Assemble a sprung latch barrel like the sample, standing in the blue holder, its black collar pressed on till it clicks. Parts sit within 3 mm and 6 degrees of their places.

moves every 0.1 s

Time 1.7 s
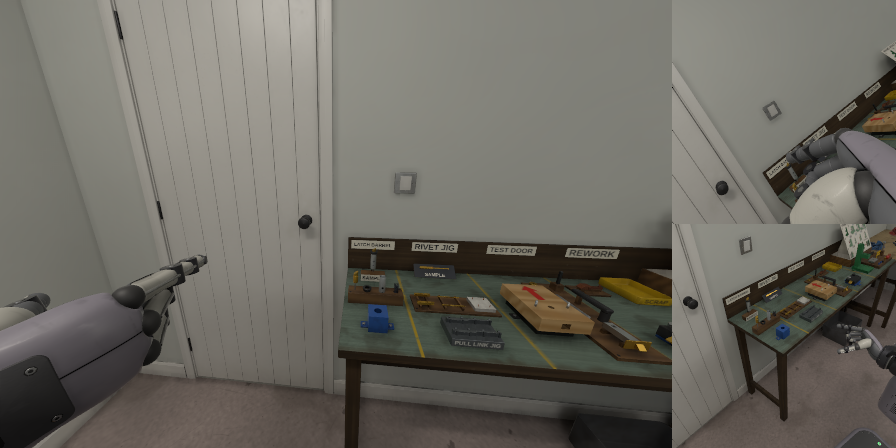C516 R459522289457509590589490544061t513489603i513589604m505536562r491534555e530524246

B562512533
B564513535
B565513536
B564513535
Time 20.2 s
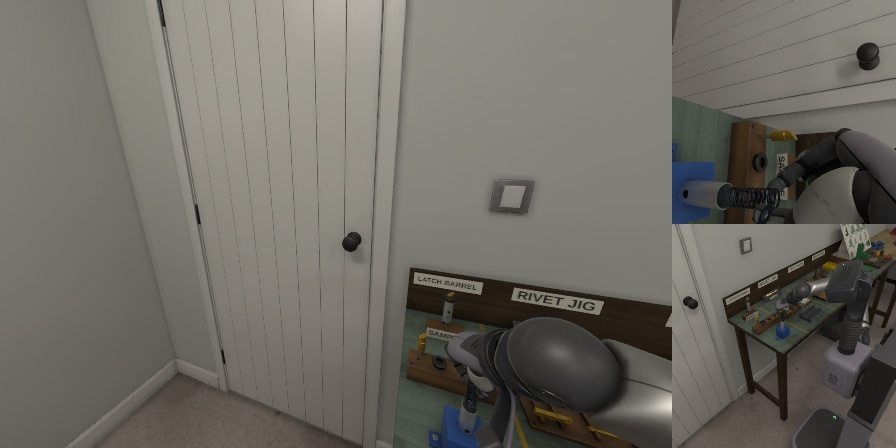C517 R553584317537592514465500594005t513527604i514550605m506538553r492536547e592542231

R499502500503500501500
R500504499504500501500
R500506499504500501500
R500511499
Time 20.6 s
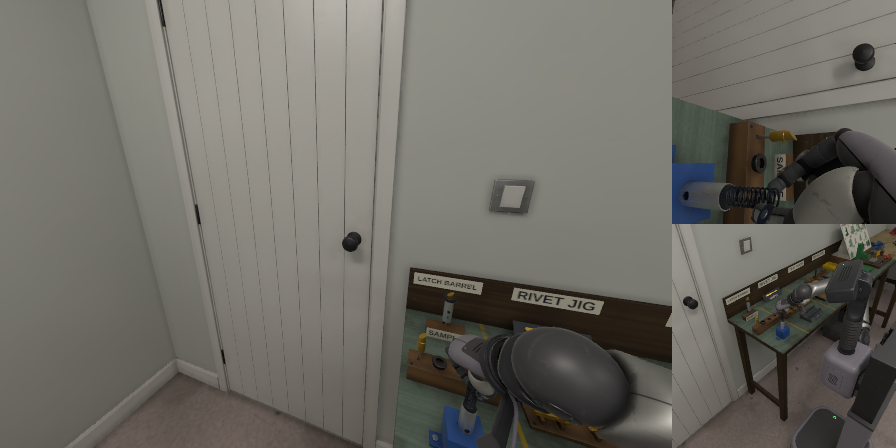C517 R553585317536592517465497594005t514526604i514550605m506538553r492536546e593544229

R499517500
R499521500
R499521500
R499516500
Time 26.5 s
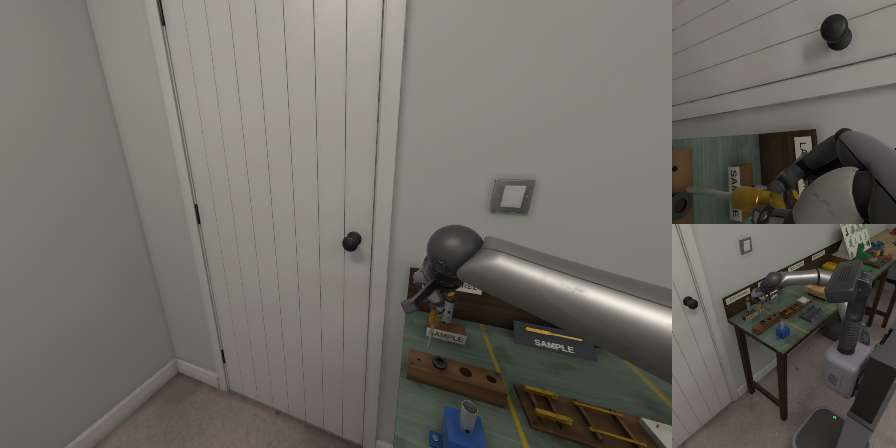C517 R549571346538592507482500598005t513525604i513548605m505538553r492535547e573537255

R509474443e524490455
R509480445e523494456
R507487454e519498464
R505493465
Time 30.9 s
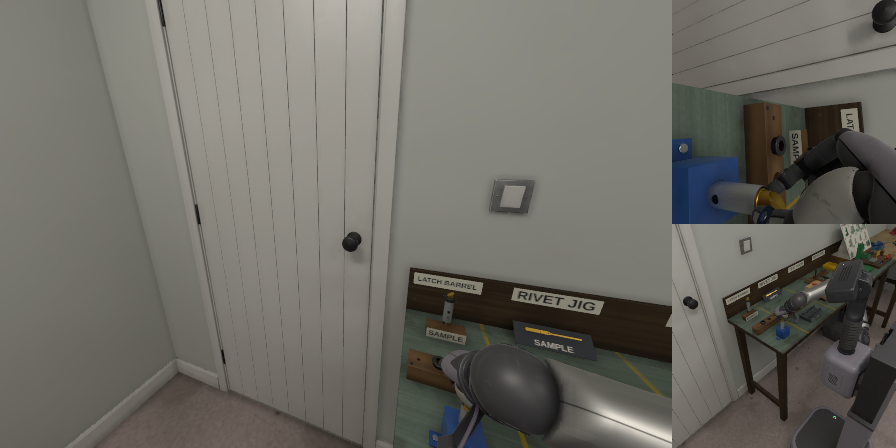C517 R553593317541591506483501599007t513525604i513550606m505538553r492535547e588540236

Rt500497500i500502500
R499498500t500496500i499504500
R499495500t500493500i499511500m500500502r500499502
R499487500t500485500i500518499m500501503r500499504
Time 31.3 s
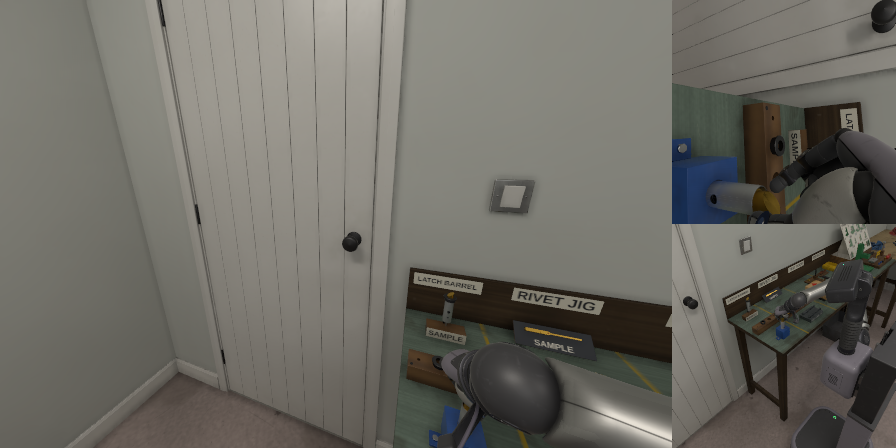C517 R553593317541591506484501599015t513519605i512556606m505538554r492535548e588540236

R499480503t500484500i500519499m500500504r500499505
R501478517t500489500m500499506r500499505e495498508
R503481534m500498506r500500504
R506487550500499501500i500502500m500499504r500500503
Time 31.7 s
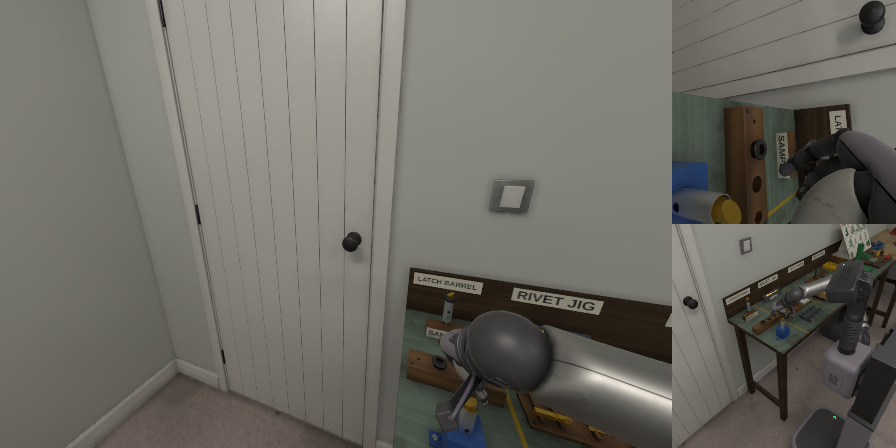C517 R554586324541591506484501599036t513506605i513572605m505537561r492534554e587539238

R507493560m500500502
R508497564501499501500m500500501
R507502563501499501500e483512544
R506515551
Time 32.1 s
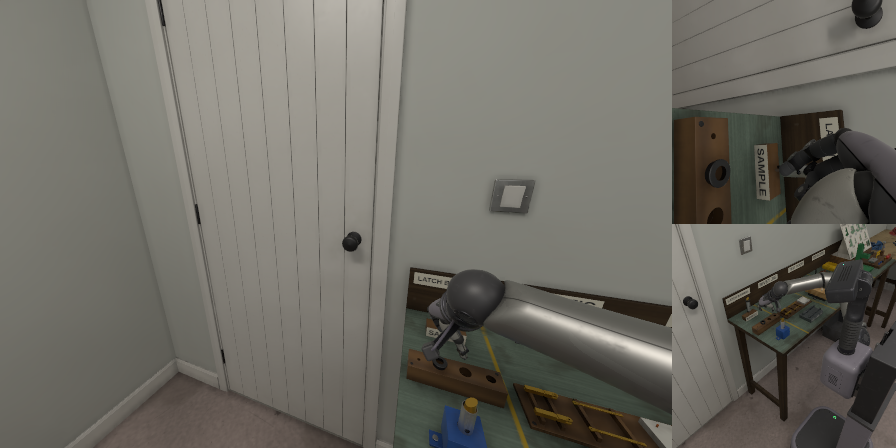C517 R556585341539592506483501598036t513506605i513572605m505536562r492534555e581540250

R504528536
R502538520
R501541508
R500537502
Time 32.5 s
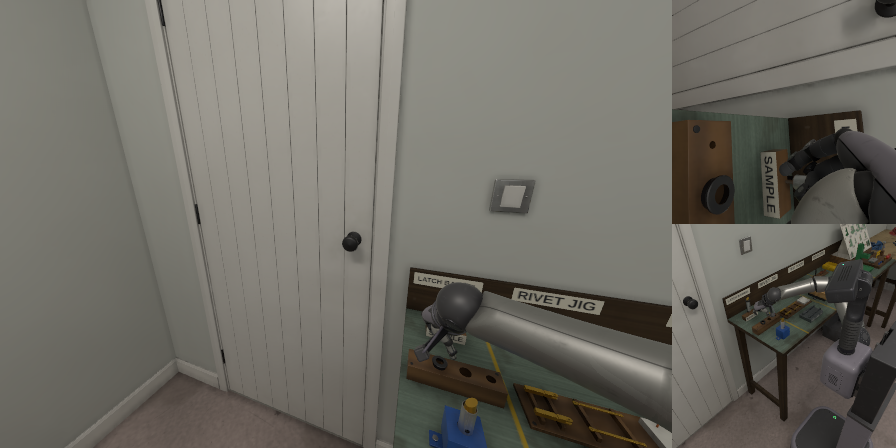C517 R558597350539592507482501598036t513506605i513572605m505536562r492534555e579544258

R499530500e504509506
R499520500
hold
hold
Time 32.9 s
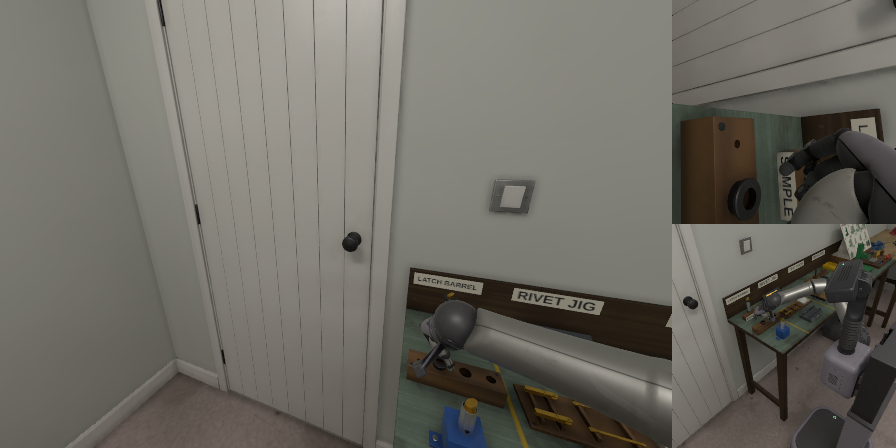C517 R558604350539592507482500598036t513506605i513572605m505536562r492534555e580547260

hold
hold
R499503499t500504500i500495500
R499507498i500494500
R499510498500500501500t500504500
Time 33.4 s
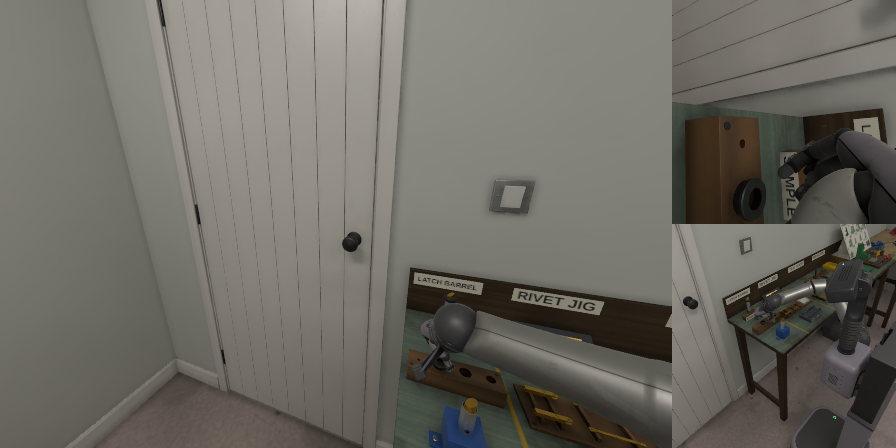C517 R558605350539592507482500598031t513509605i513568605m505536562r492534555e580547260

R499511499t500504500i500495500
R499510499t500504500i500495500
R499508500t500504500i500495500
Rt500504500i500495500
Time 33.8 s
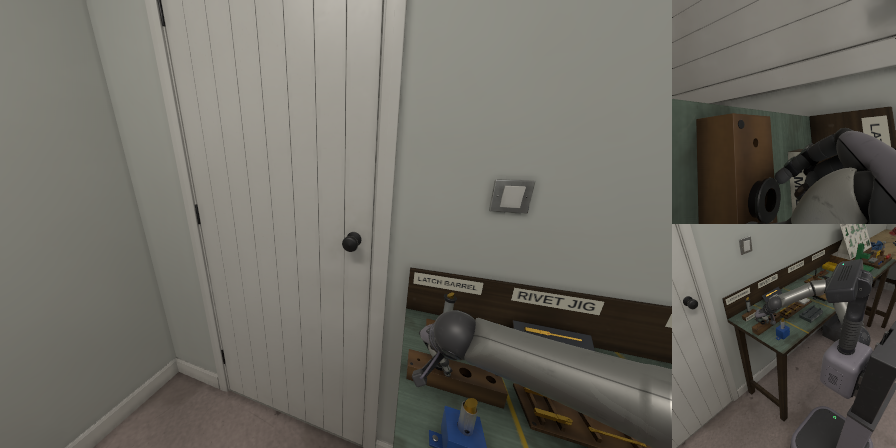C517 R558609350538592507482500598024t513513605i513563605m505536562r492534555e581548260

Rt500504500i500495500
Rt500504500i500496500
Rt500505500i500496500
Rt500505500i500496500
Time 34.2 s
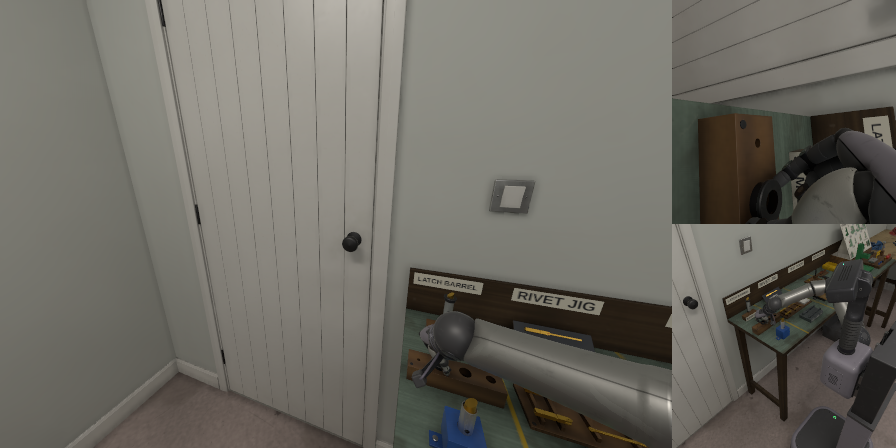C517 R558609350538592507482500598019t513516605i513559605m505536562r492534555e581548261

Rt500501500i500499500
Rt501505499i501495499m500500499
Rt501507498i501493498m500500497r500500497
hold
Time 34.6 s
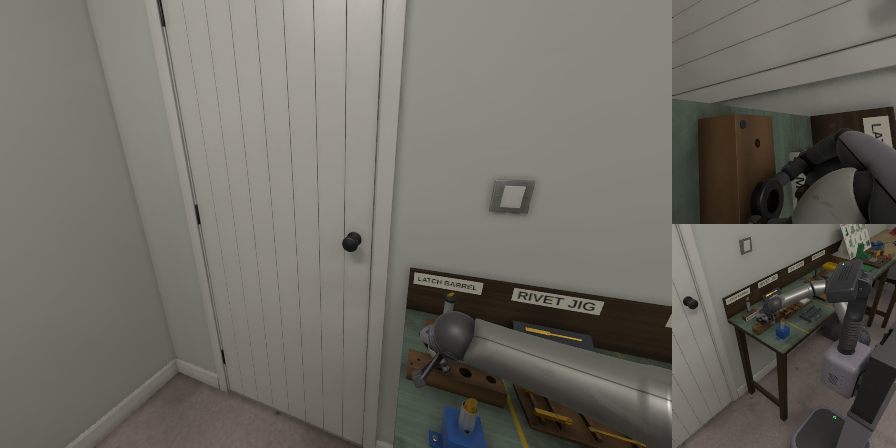C517 R558609350538592507482500598016t513518604i513557605m505536560r492534554e580548260

Rt500507499m500500497
Rt500504500i500497500m500500497r500500498
R499498499
R499491499r500501498
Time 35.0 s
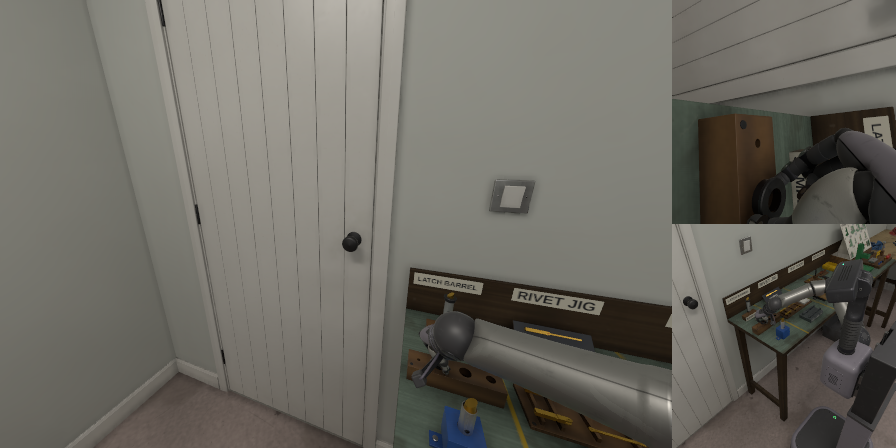C517 R558609350538592507482500598016t513518604i513557605m505537557r492534551e581548260

R499481499r500501499
R499466497
R498455492e500488486
R496456477e505486477
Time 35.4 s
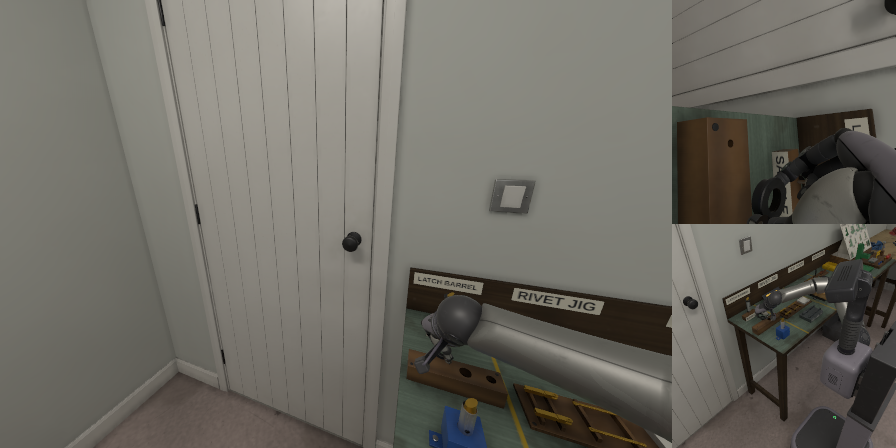C517 R557598348538592507482500598016t513518605i513557605m505536557r492535550e580545258

R494462461e511485467
R493470448e515485459
R492476442e516487456
R491483441e516492456
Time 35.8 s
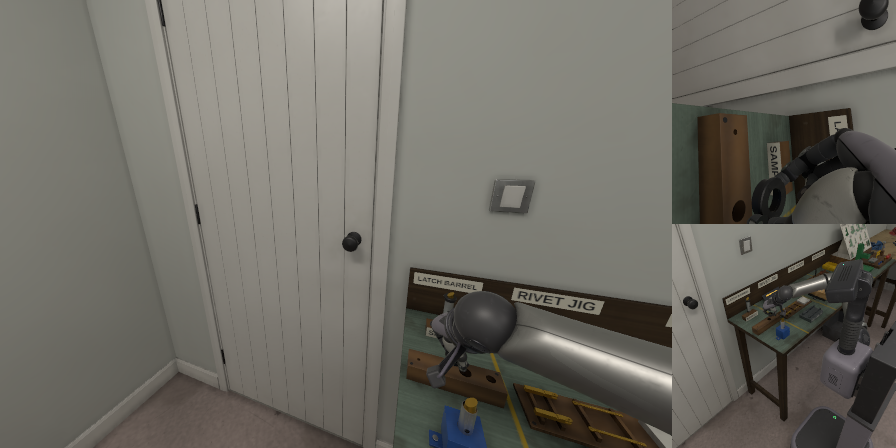C517 R555589333538592507482500598016t513518605i513557605m505536557r492535550e584541247

R492489444t501505499i501494499e515496460
R493496454t501506499i501493499e512499468
R495501466t501507499m500501499r500500499e509501477
R496503479t501508499i501492498
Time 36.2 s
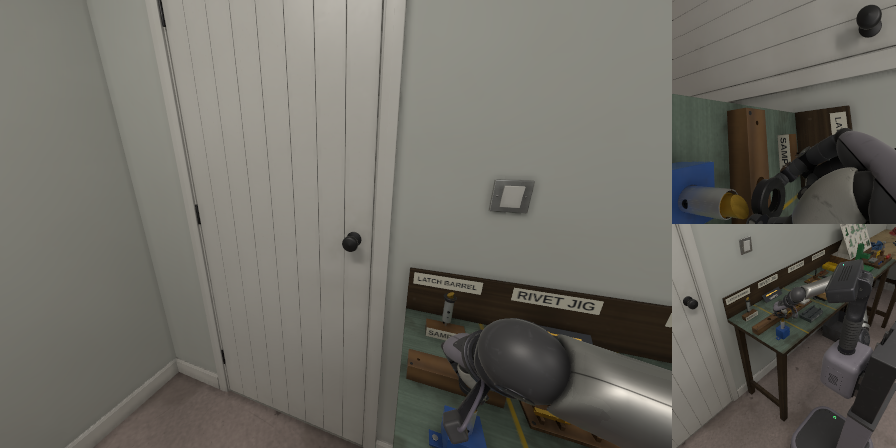C517 R554587319538592507482500598016t513518605i513556606m505537556r492535550e588540235

Rt500506499i500495499
Rt500505499
Rm500500501r500500501
hold
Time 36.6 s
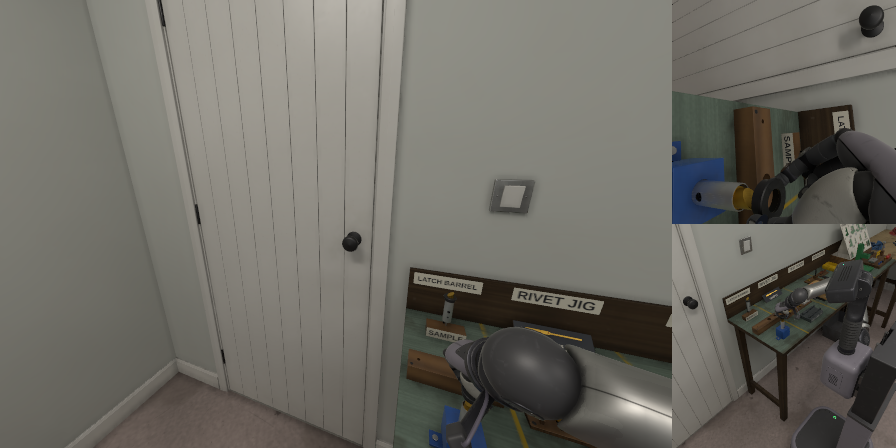C517 R553588317538592507482500598016t513518605i513556606m505537556r492535550e589540233

hold
R499500500499500499500
R499502500497500499500
R499503500496500499500
R500504501496500499500
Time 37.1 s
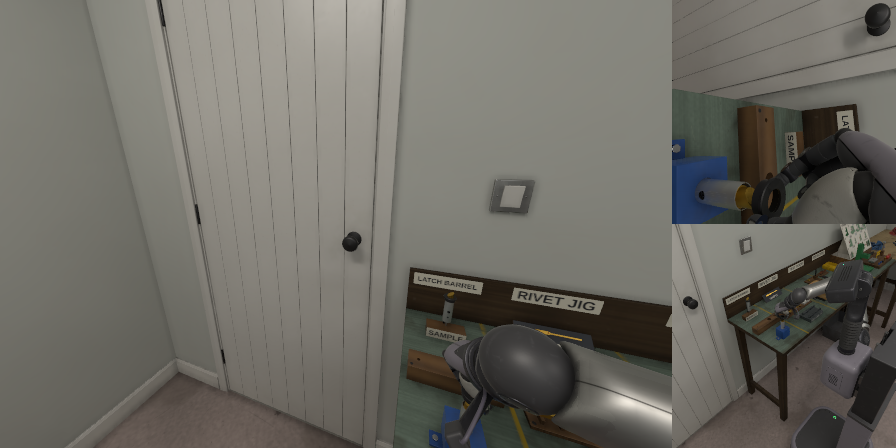C517 R553589317539592504482503598016t513518605i513556606m505537557r492535550e589540234

R500504501496500499500
R500505500496500499500
R499506500496500499500
R499508500497500499500
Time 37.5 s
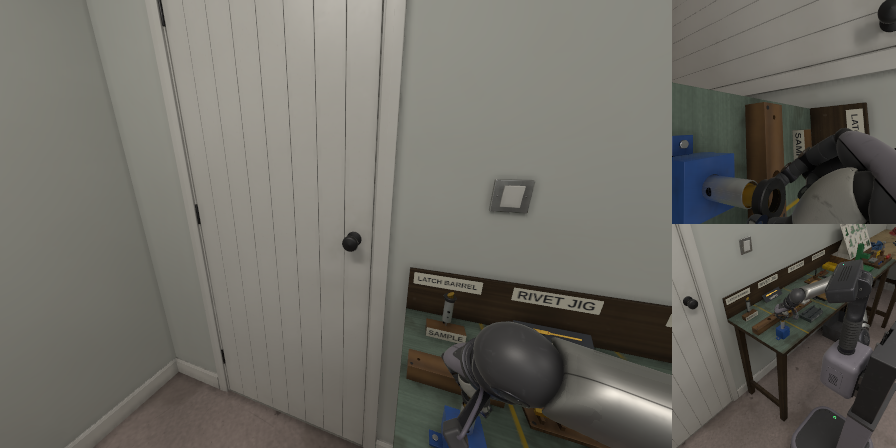C517 R554590317540592501482507598016t513518605i513556606m505537557r492535550e588539236

R498509500
R498510500
R498510500
R499509500
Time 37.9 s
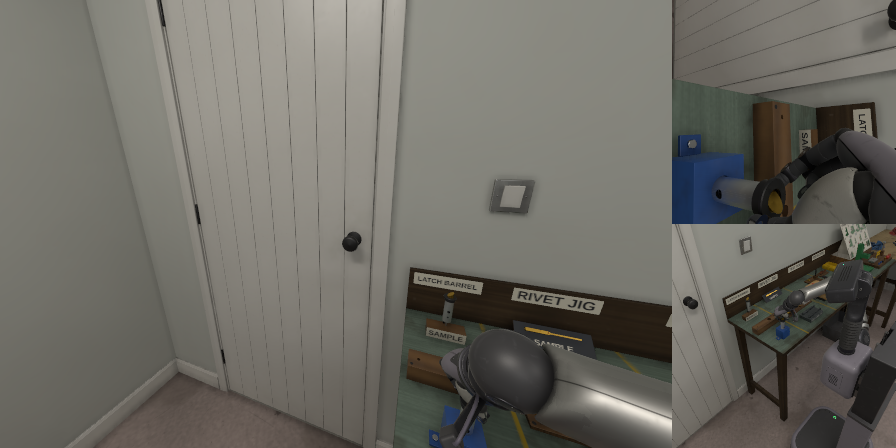C517 R553593317540592499482508598016t513518605i513556606m505537557r492535550e588539237

R499506500
hold
R499501500
hold
hold
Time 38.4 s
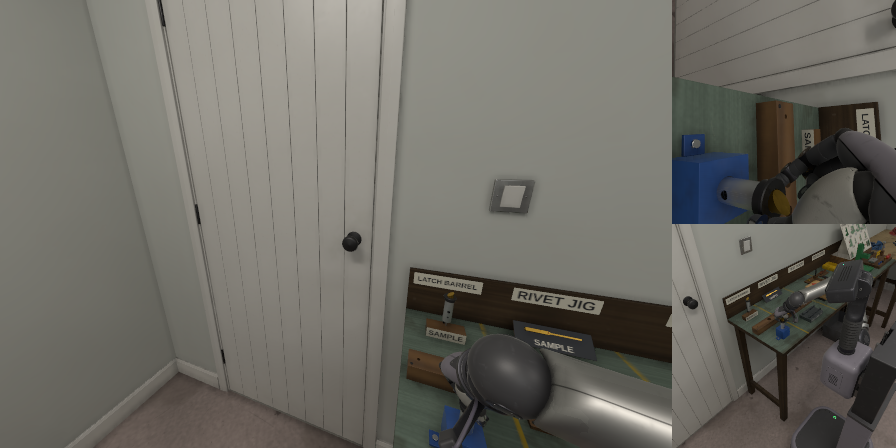C517 R553595317540592499482509598016t513518605i513556606m505537557r492535550e588540237

hold
R499500500t500503500i500497500
Rt501500500i500499500
R499501500t500498500i500501500
R499500500t500497500i500503500
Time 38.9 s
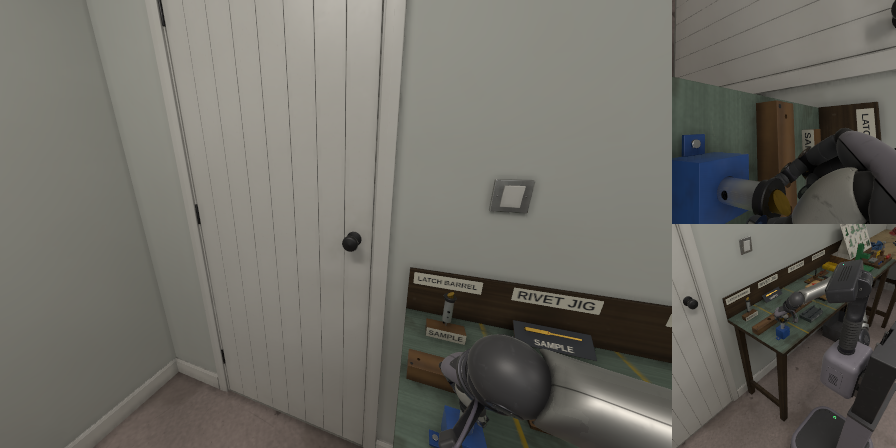C517 R553595317540592499482508598017t513517605i512557606m505537557r492535550e588540237

R499498500t500496500i500504500
R499496500i500506500m500500501r500500501
R499495500500500501500t500499500m500499503r500499503
R499495500501500503500m500499504r500499504
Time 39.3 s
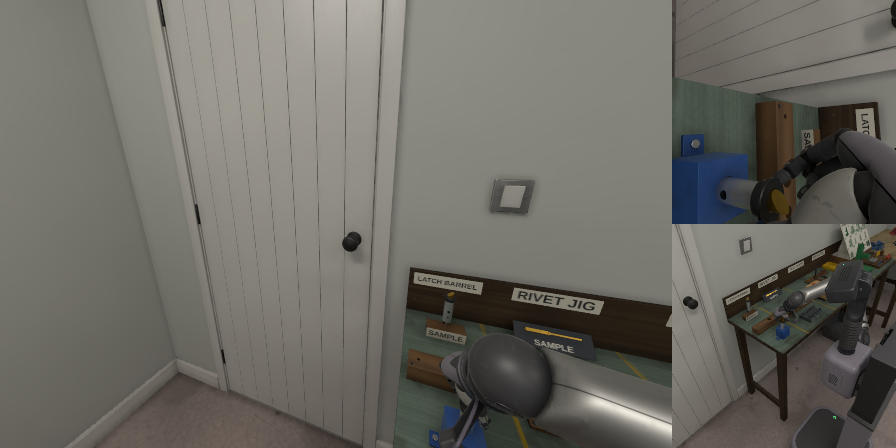C517 R553595317540592499482509598024t513514605i512563606m505537558r492535551e588540237

R500495500501501504500t500501500m500500504
R500495500502501505500m500500503r500500502
R500495499502500505500
R500495499502500505500r500500501
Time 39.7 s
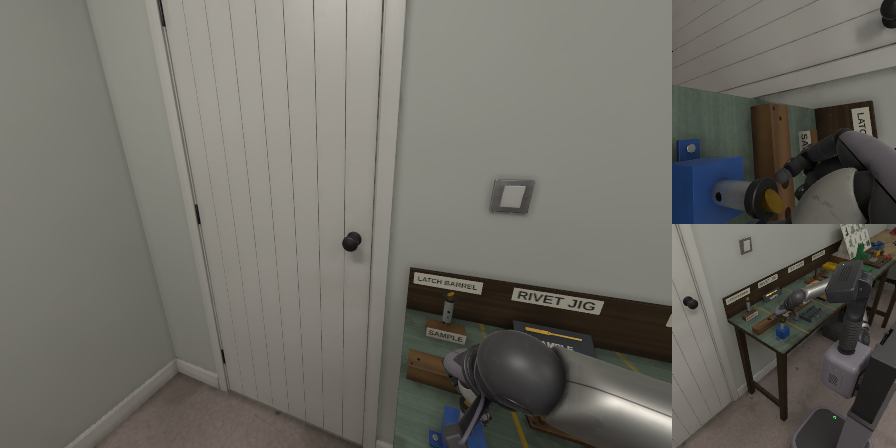C517 R554593317536593500482506598023t513515605i512564606m505537562r492534555e589541236

R500495499502500506500
R500496500502500506500
R499496500502500506500
R499496500502500505500
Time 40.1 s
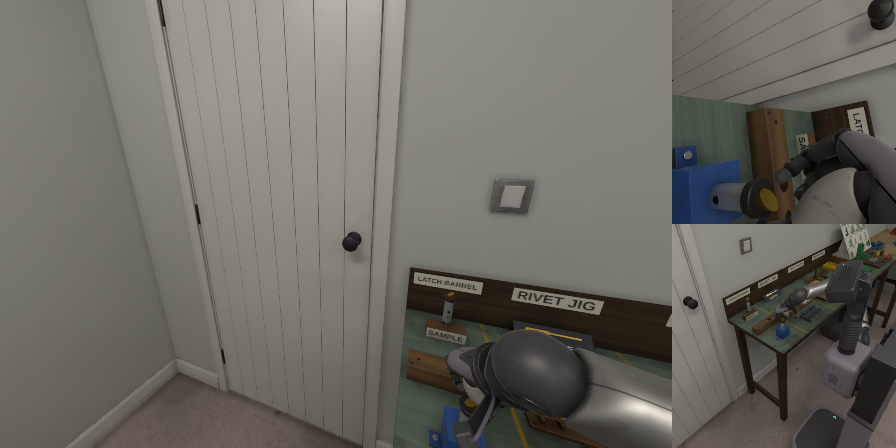C517 R554592317529596503482502598023t513515605i512564606m505536562r492534555e591542233

R499496499502500504500
R500496499501500504500
Re505506498
hold
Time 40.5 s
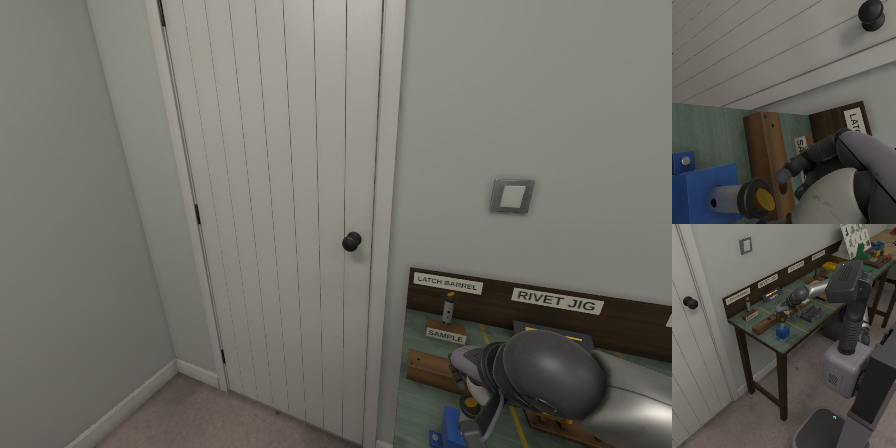C517 R554591317525597504482500598023t513515605i512564606m505536562r492534555e593544232

hold
hold
hold
R499501500t500509500i500493500
Rt500511500
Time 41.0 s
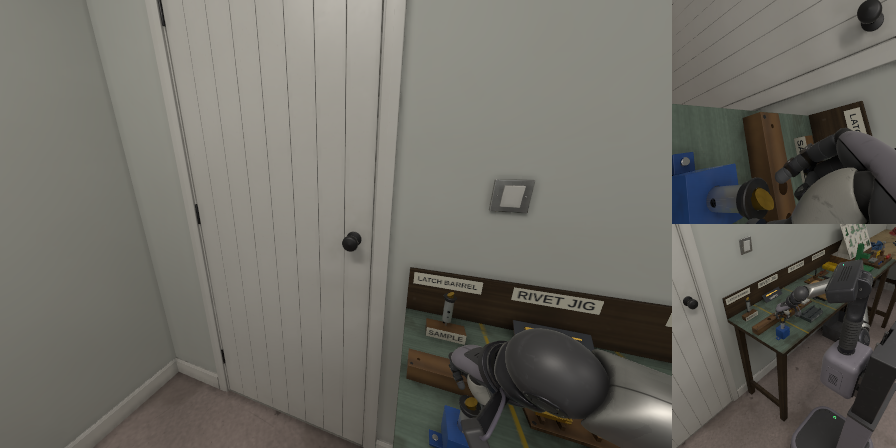C517 R554591317524597504482500598021t513516605i512563606m505536562r492534555e593544232

R499502500t500508500i500493500
R499501500501500500500t499505500i500493500
Rt500500499i500496499
R498500500t500501499i500496499m500500499r500500499
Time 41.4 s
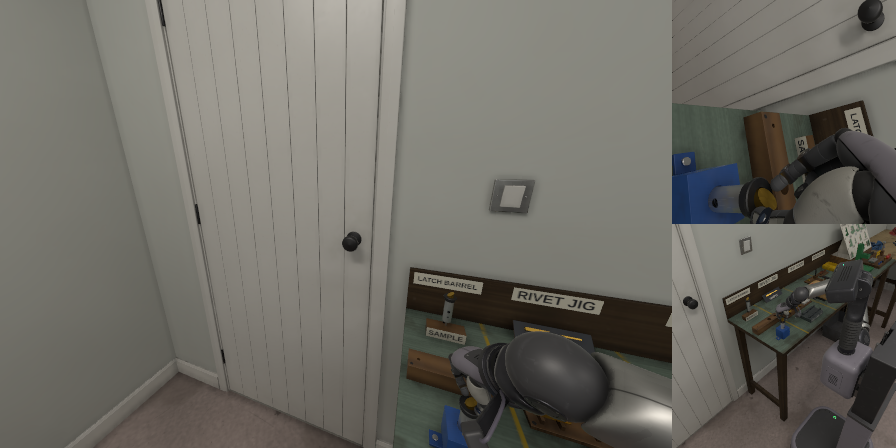C517 R554591317524597505482500598008t513525605i513554606m505536562r492534555e593545232

Rt500501500m500500501r500499500
R499500500
R499501500m500500501r500500501
R499502500t500501500
R499504500
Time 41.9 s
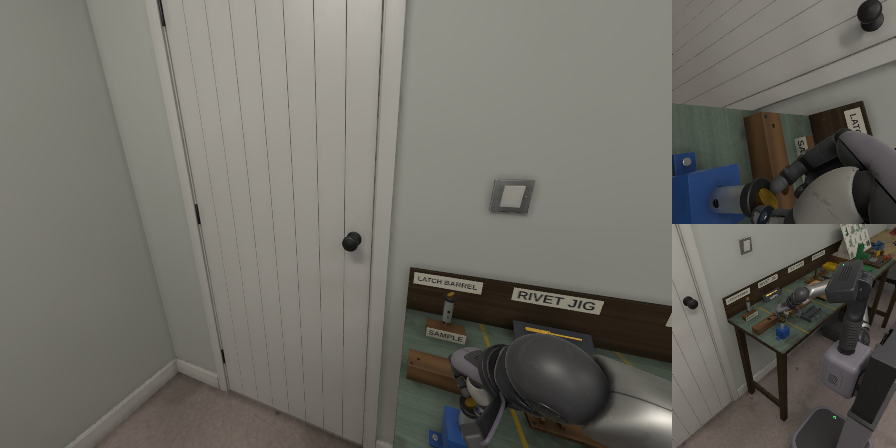C517 R554592317524597505482499598007t513525605i513553605m506536563r492534556e594545232

R499506500
R499510500
R499513500
R499515500i500500501
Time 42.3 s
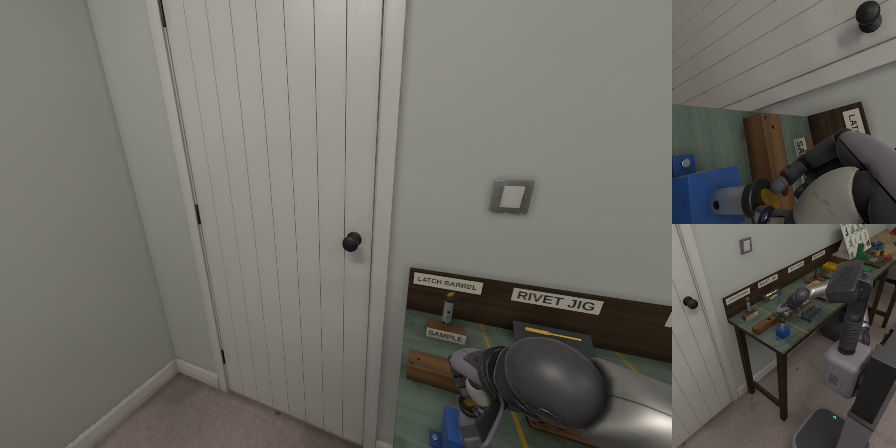C516 R554592317524597506482498598006t512526604i513553605m506536563r492534556e594545232

R500517500t501501500m500500499r500500499
hold
Rt501502500i500499500m500500498
R501512500r500500499
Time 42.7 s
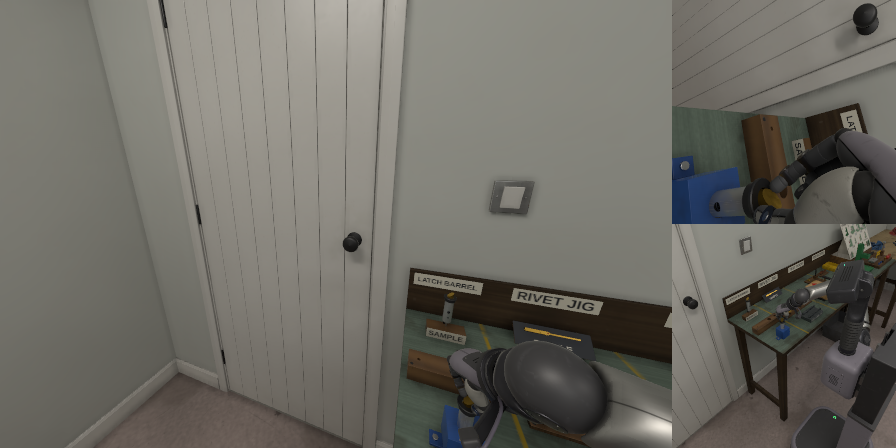C516 R554592318524597508482496598006t512527604i513553605m506536562r492534555e594545233

R501507500
R501502500
R501498500
hold
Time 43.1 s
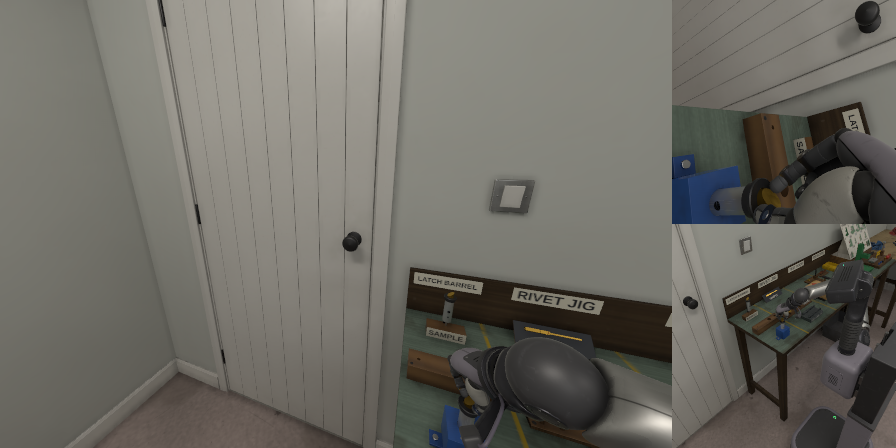C517 R553592317524597506482498598005t512527604i513553605m506536561r492534554e594545232

R500498500
hold
Rt500502500
hold
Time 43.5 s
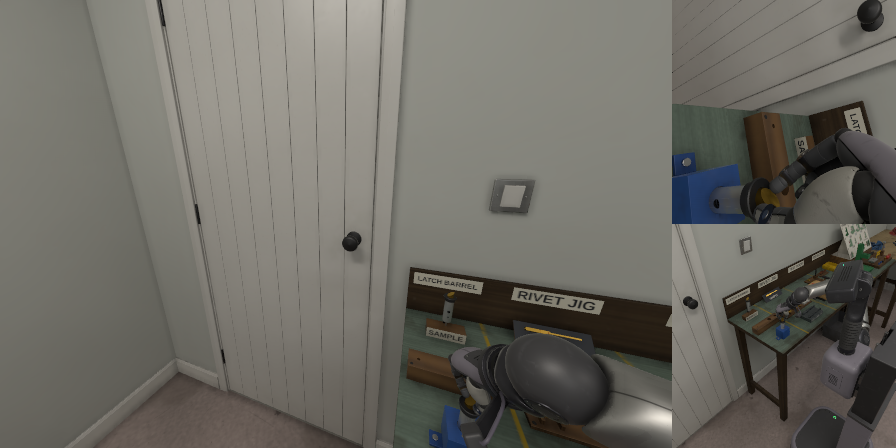C517 R554592317524597505482499598005t512527604i513553606m506536561r492534554e593544232

Ri500498500
Ri500499500
R499499500t500500499
R499498500t500499500i500501500
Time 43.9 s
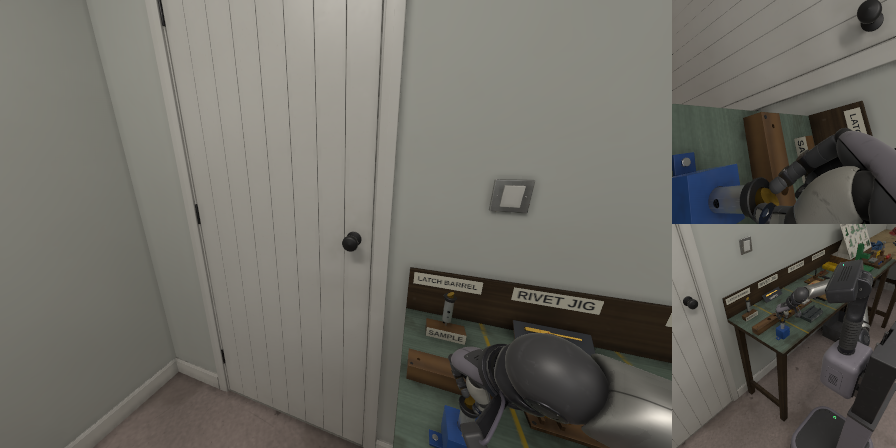C517 R554592317524597505482499598004t512528605i513552606m506536561r492534554e593544232

R499497500t500497500i500503500
Rt500496500i500504500
Rt500495500i500505500
Rt500488500i500511500m500500501r500500501
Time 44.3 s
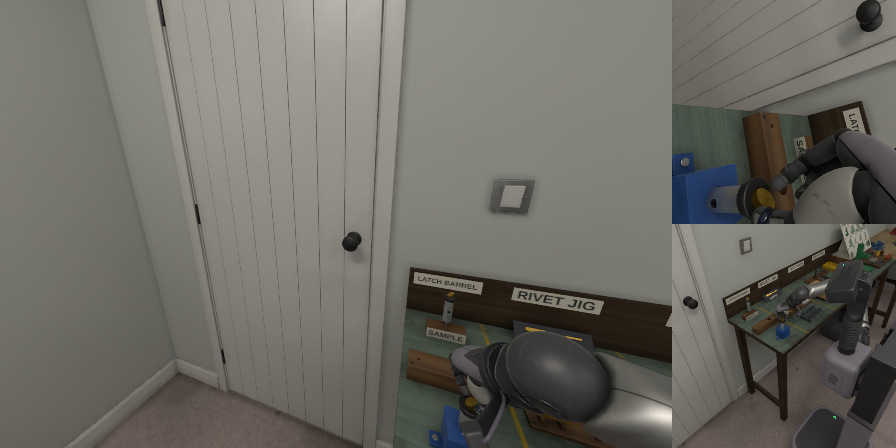C517 R554591317524597505482499598009t512525604i513555606m506536561r492534554e593544232

Rt501488500i500510500
R499501500
R499505500m500500501
R498508500
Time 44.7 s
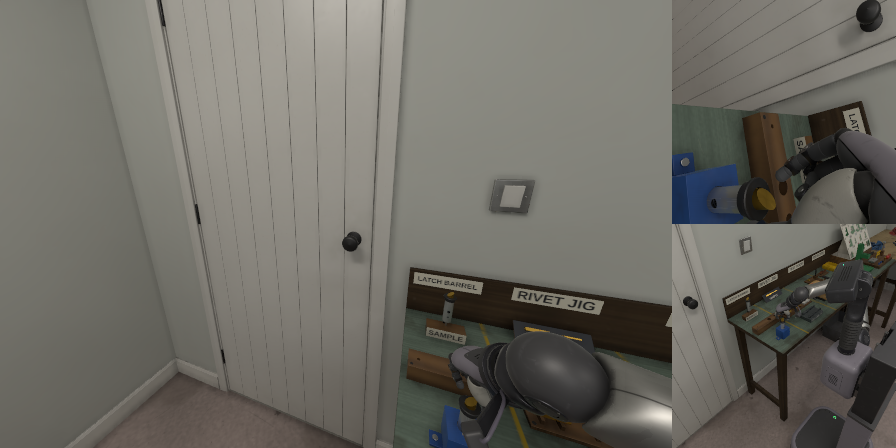C517 R554591317524597505482499598026t513513604i513566606m506536562r492534555e593544232

R498510500
R499510500
R499508500
hold
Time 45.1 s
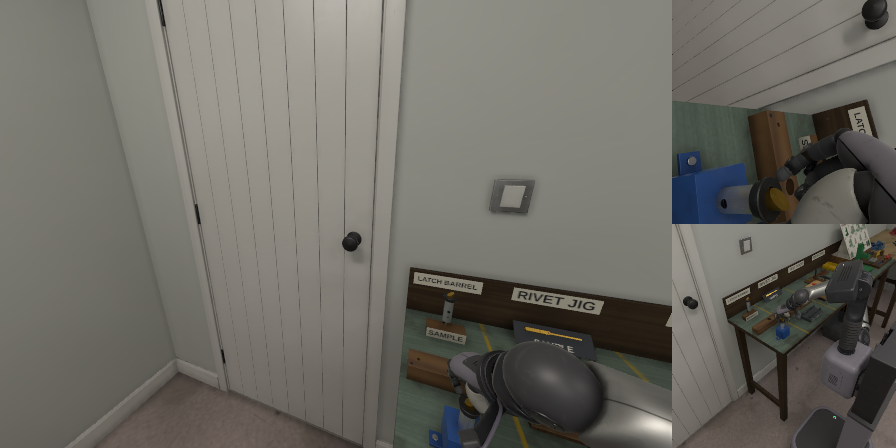C517 R554595317524597505482499598026t513512604i513566606m506536562r492534555e593545232

hold
hold
hold
Rt500506500i500494500
R499499501499500500500
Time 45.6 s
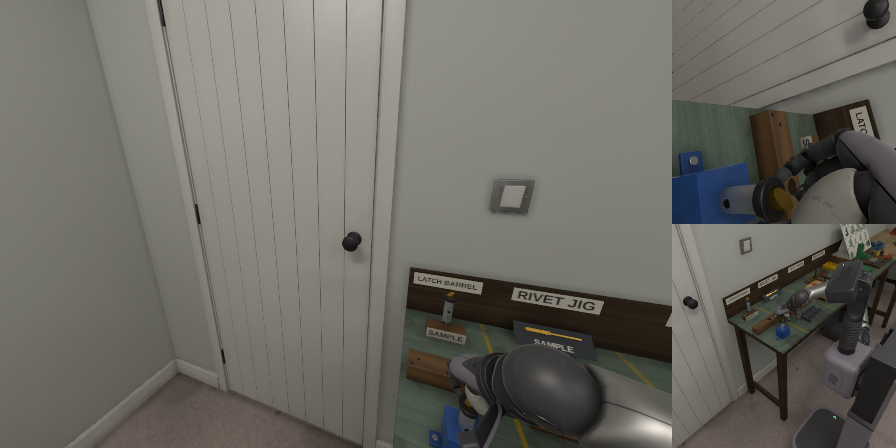C517 R554595317524597505482499598023t513515604i513563606m506536562r492534555e593545232

Ri500494500
Rt500504500i500493500
Rt500504500i500493500
Rt499500500i500497499
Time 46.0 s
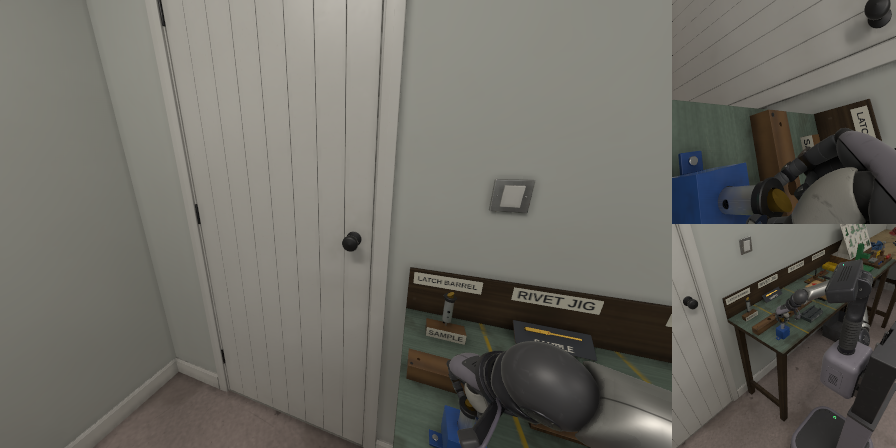C517 R554595317524597504482500598017t513518605i513558606m506536562r492534555e593545233

Rt500504499i501495498m500500499
Rt500509498i501491497m500500497r500500498
Ri501492498
Rm500500497r500500497
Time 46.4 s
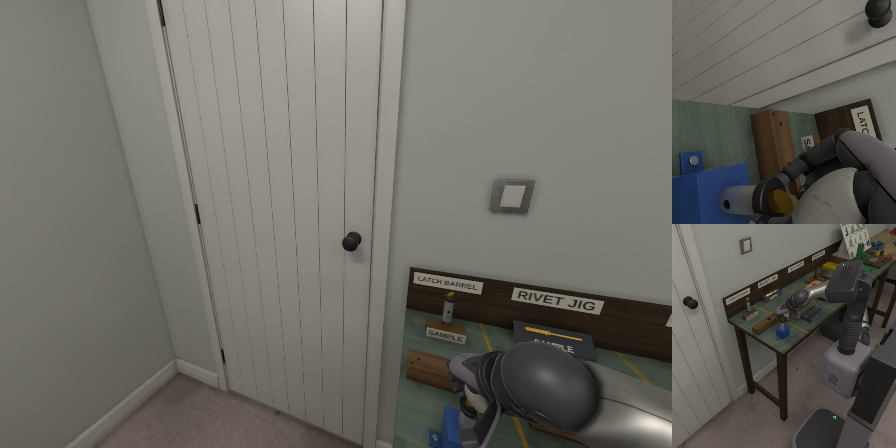C517 R554595317524597504482500598015t513519604i513556605m506536560r492534554e593545233

R498498500t501509498m500500497
R498496500r500500498
R498494500m500500497r500500498
R499494500
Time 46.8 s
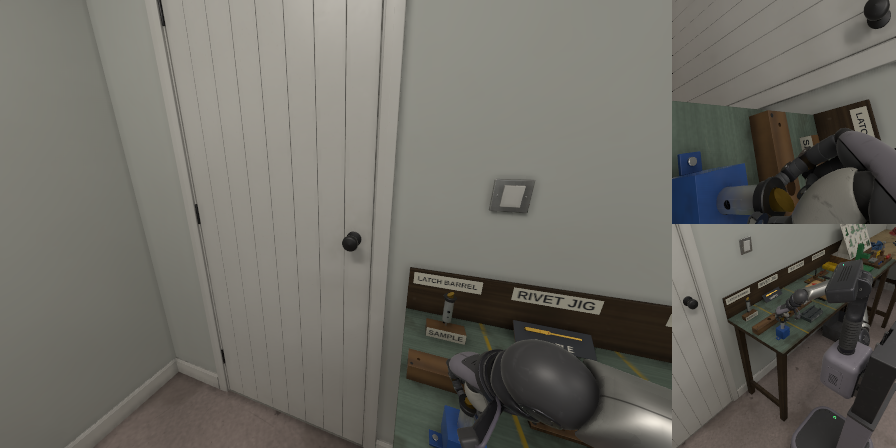C517 R553594317524597504482500598014t513520604i513556605m506537556r492534551e593544233

R499495500m500500497r500500498
hold
Rm500500498r500500498
hold
hold
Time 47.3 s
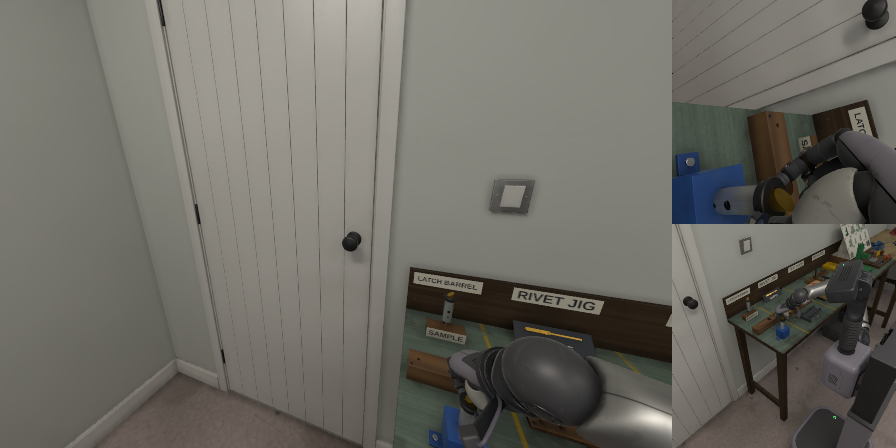C517 R553594317524597504482500598014t513520604i513556605m506537554r492534549e593544233

R499499500500503500500t500505499i500494499m500501499r500501499e500501502
R499500500500506500500t500504499i500495499m500501500
R499502500500506500500t500503500i500496500m500501501r500501500
R498504500m500500503r500501501
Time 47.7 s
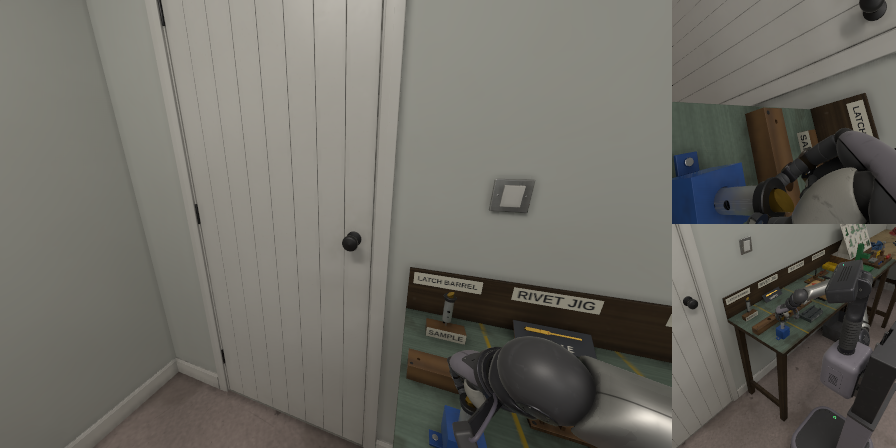C517 R554594317524597503486500599016t513519604i512557605m506537553r492535548e593544233

R498505500t500503500i501497500r500500502
R499504500i501497499m500499503
Rr500499502
Rt500503499
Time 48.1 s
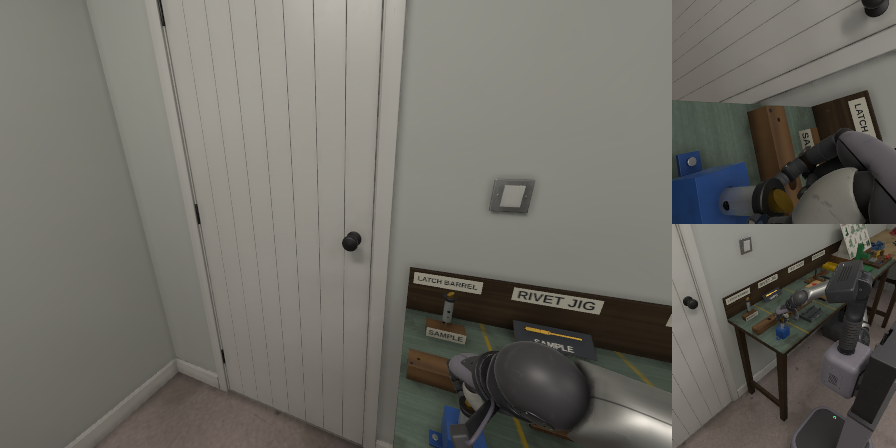C517 R554595317524597503488500599016t513518604i513557605m506536557r492534551e593544234

Rm500500501r500500502
hold
Rm500500501
Ri500498500
R498500500t500502500
Rt500501500i500499500
R499501500t500499500i500501500
Rt500498500i500502500
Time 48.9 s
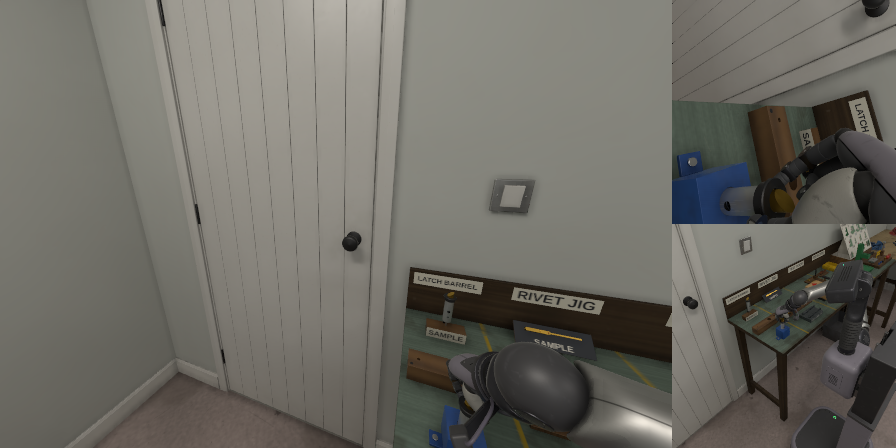C517 R553596317524597503488500599016t513518604i513557606m506536558r492535552e593544234

Rt500496500i500504500
R499498500t500495500i500506500
R499495500t500487500i500514500m500500502r500499502
R498488500t500490500m500500503
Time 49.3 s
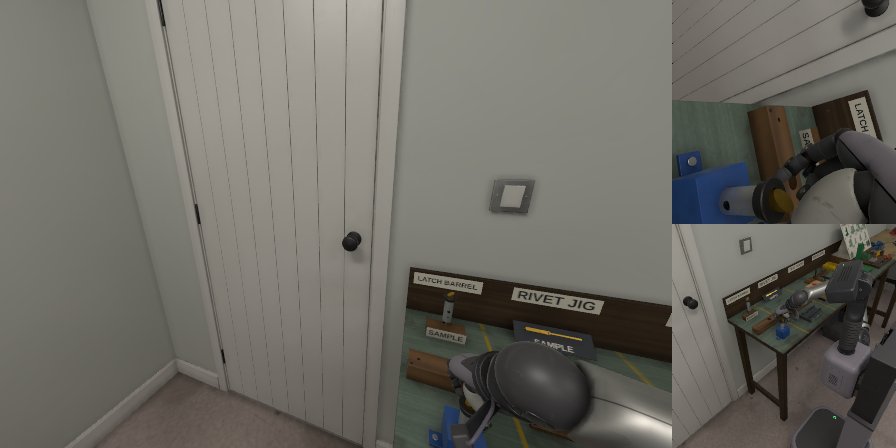C517 R554595317524597503488500599030t513510604i513567606m506536559r492534553e593544234

R498480499m500500503r500499503
R499468497500500498500m499500502
R500458493501500495500m499500502
R501454487501500491500i500501500e493488487
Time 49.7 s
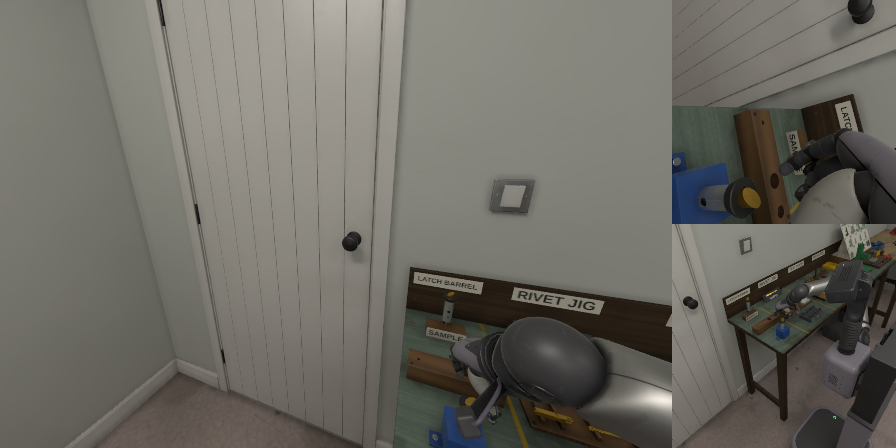C517 R554587316526597503488500599037t513505604i513573606m505536562r492534555e591542232

R501456482502500488500m500500501e495491488
R501465481501500487500e499496492
R500474484501500489500e502501497
R500485490
